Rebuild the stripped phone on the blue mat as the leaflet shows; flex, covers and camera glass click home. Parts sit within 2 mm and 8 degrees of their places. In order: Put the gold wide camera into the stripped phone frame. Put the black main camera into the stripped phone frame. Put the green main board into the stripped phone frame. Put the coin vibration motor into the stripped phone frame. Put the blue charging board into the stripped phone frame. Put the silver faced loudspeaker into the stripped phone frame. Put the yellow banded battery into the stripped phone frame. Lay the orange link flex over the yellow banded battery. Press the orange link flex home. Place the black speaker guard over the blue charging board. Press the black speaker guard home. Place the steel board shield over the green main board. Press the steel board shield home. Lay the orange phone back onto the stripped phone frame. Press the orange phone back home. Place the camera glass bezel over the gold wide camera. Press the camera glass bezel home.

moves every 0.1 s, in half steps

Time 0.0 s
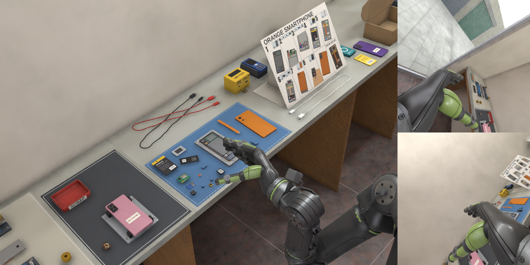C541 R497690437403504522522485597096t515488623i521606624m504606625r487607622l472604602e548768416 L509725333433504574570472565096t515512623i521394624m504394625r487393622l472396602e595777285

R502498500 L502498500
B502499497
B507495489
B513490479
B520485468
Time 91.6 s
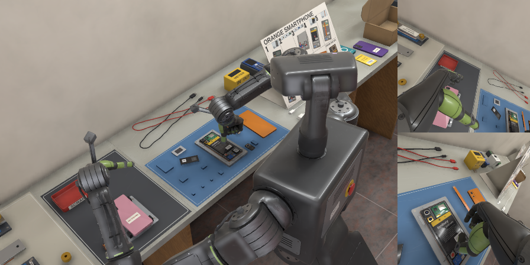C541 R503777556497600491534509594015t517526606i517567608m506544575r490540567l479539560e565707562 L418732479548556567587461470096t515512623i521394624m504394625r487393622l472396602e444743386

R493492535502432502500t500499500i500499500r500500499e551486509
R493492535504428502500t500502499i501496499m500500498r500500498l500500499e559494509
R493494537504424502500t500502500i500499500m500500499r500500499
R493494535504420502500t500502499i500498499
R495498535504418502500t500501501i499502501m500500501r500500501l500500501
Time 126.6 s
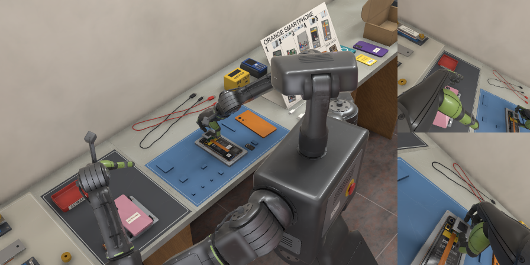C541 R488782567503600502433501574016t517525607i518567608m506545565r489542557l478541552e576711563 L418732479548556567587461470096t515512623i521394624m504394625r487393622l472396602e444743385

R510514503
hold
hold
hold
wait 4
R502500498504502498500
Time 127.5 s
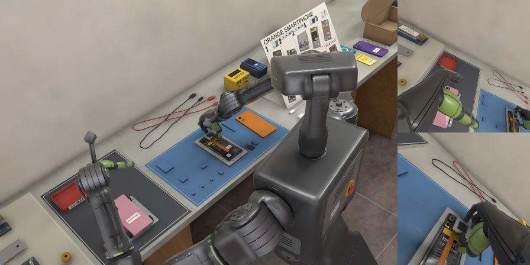C541 R489783567503600502433501574016t517525607i518567608m506545565r489542557l478541552e577712563 L418732479548556567587461470096t515512623i521394624m504394625r487393622l472396602e444743385

R502504498506502497500
R502506498
R502504498
R502502498
hold
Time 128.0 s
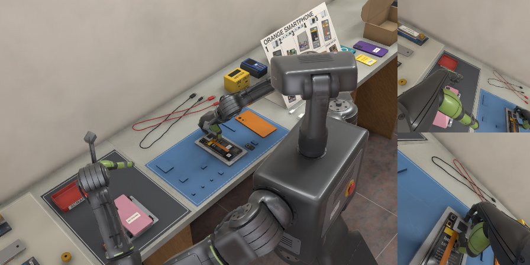C541 R489784567504600504433500575016t517525607i518568608m506545565r489542557l478541552e575713563 L418732479548556567587461470096t515512623i521394624m504394625r487393622l472396602e444743385

hold
Rt500503498i500497499
Rt500501500i500499500
Rt500499500i500501500
Rt500496500i500503500
Rt500494500i500505500
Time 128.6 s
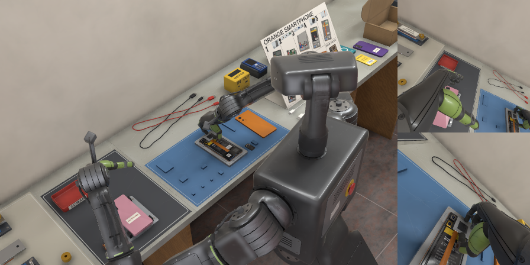C541 R489784567504600504433500575016t517525607i518568608m506545565r489542557l478541552e575713563 L418732479548556567587461470096t515512623i521394624m504394625r487393622l472396602e444743385

hold
Ri500503500
Rt499500500i499501500m500499505r500500502l500499502
Rm500499507r501497504l501497503
R500494500t500501500m500499507r500499506l500499505
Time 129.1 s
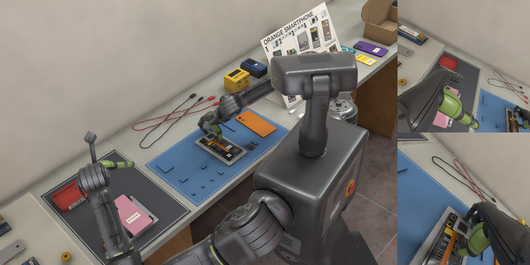C541 R489784567504600504433500575023t516520607i517573608m506544569r490541559l478540554e575713563 L418732479548556567587461470096t515512623i521394624m504394625r487393622l472396602e444743385

R500490500m500500505
R502484500r500501503l500500503
R502484500r500500502l501500502
R502488498m500500501r500500502
Rl501500501
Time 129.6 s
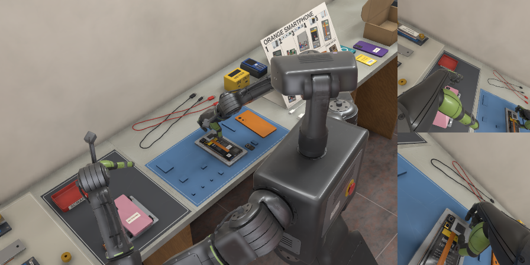C541 R489782567504600504433500575022t517521607i517573608m506544574r490541565l479539559e576712563 L418732479548556567587461470096t515512623i521394624m504394625r487393622l472396602e444743385

Rr500500501l500500501
R502498500
hold
R502498500
R502498500
hold
R502498500
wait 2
R507496493498502498500
R511494489494504499500
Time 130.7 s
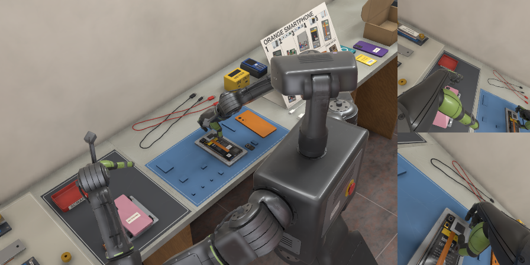C541 R490782567505600503434501575022t517521607i517573608m506544574r490541566l478539559e576712563 L418732479548556567587461470096t515512623i521394624m504394625r487393622l472396602e444743385

R516494482492504499500e508492501
R518496478490502499500e510492501
R514502483490502499500
R509504491492504499500
hold
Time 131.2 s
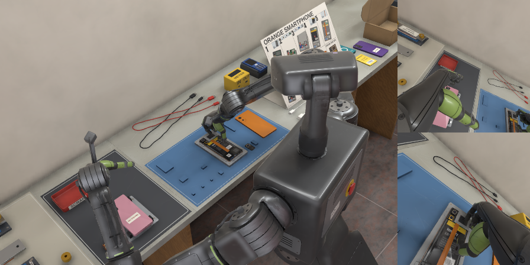C541 R493782563505600495436507576022t517521607i517573608m506544574r490541566l478539559e578711563 L418732479548556567587461470096t515512623i521394624m504394625r487393622l472396602e444743385

hold
R502498498
hold
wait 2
R502504498500504500500
R502510496500506500500
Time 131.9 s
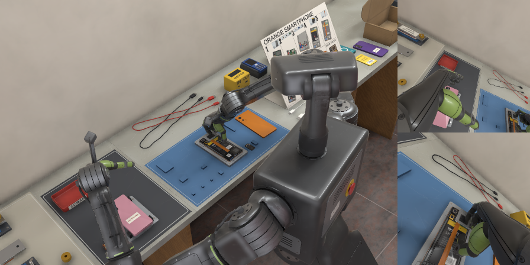C541 R493783562506600494438508578022t517521607i517573608m506544574r490541566l478539559e578711563 L418732479548556567587461470096t515512623i521394624m504394625r487393622l472396602e444743385

R502512496500504500500
R502510498500502500500
R504514496
R505518493
R507520493i500502502
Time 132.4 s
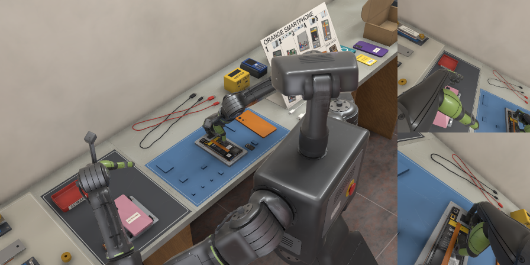C541 R493784562504600495439506579022t517521607i517572606m506544574r490541566l478539559e578712563 L418732479548556567587461470096t515512623i521394624m504394625r487393622l472396602e444743385

R507524491
R507528491i499502503
R509528491i499503504
Ri499503505
R507526491i499503506
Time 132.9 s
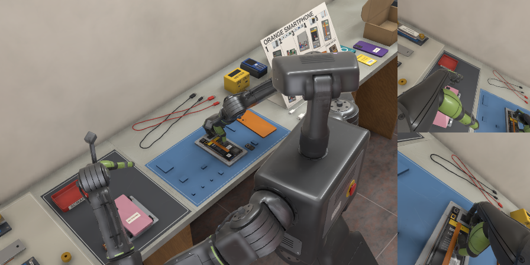C541 R493785562503600496440505579022t517521607i517572605m506544574r490541566l478539559e578713563 L418732479548556567587461470096t515512623i521394624m504394625r487393622l472396602e444743386

R505518493
R505508493i499504507
R504500496
R502494498i499504505
R502486498
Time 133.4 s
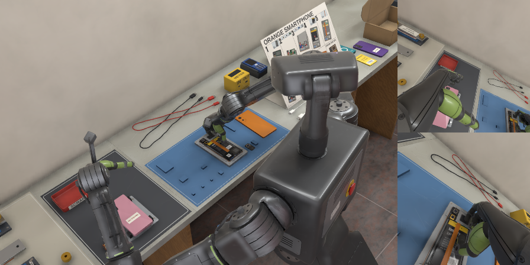C541 R493783562505600494439507579022t517521607i516573610m506544574r490541566l478539559e578712563 L418732479548556567587461470096t515512623i521394624m504394625r487393622l472396602e444743386

R502480500
R502472500i500501500
R502466498i501498497e502478502
R502466498i501497496
R502470498
